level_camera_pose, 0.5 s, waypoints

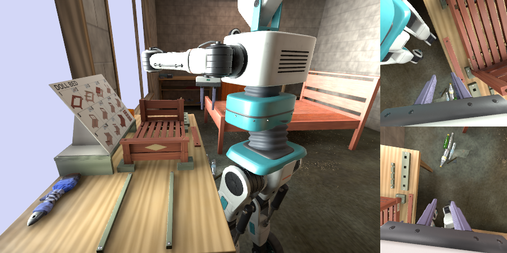R 262 122 1168, 0 100 0, 100 0 7, 44. L 99 251 953, 0 100 0, -98 0 17, 48. Base. Camera 425, 0 36 93, 100 -1 0
R565530542500600500600500507044 L525563488500600500402500517048 B500500500

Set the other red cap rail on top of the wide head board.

R566530542500600500600500507044 B500500628
